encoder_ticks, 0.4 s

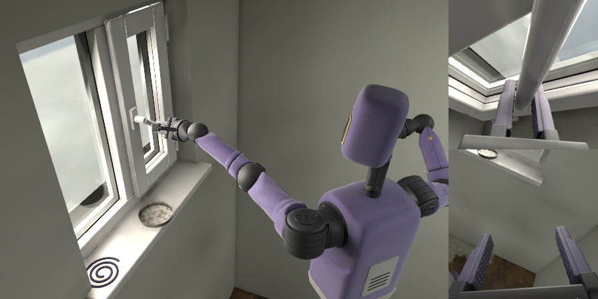R joints 18 61 25 100 -59 85 -63, 324 -267 1626, 47 83 -30, 86 -36 36, 68. L joints 85 -1 50 40 126 32 54, 605 354 1648, 84 50 -21, 44 -42 79, 17. Torso joints 845. Camera -459 556 2233, 78 -32 -54, -38 -92 -1
2250,2741,2337,3182,1375,3020,1332,68,3015,2034,2617,2505,3478,2415,2662,17,845

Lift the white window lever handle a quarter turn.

2252,2741,2334,3170,1375,3024,1324,68,3021,2033,2621,2494,3472,2408,2687,0,846
